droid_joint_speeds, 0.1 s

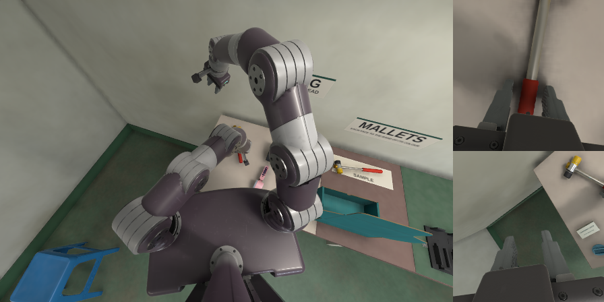R joints -17 26 12 78 0 39 70, 583 -26 422, 39 13 -91, -71 -58 -39, 36. L joints -46 85 4 67 108 -18 -66, 479 -143 21, 42 -1 -91, 0 -100 1, 42. Torso joints 850. Base. Camera 8 -9 907, 47 -6 -88, -12 -99 0

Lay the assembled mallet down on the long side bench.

[0.00, 0.00, 0.00, 0.00, 0.00, 0.00, 0.00, 0.61, -0.07, -0.64, 0.12, 0.58, -0.07, -0.05, 0.13, 0.55, 0.000, 0.000, 0.000, 0.00]
